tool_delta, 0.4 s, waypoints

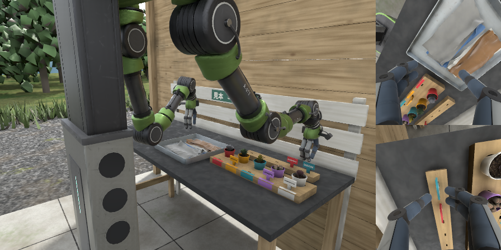R 541 414 1019, 0 100 0, -83 0 -56, 25, tips 0 -22 146, 12 21 147, -12 21 147. L 17 329 1303, 1 100 0, 34 0 94, 79, tips 0 49 145, 12 -47 147, -12 -48 147. Base. Camera 1320, 0 25 97, 100 1 0

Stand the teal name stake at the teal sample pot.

R499499505500500500501t500501500i500500499m500500499 L508505500500500498501t500500500i500500500m500500500 B500500500
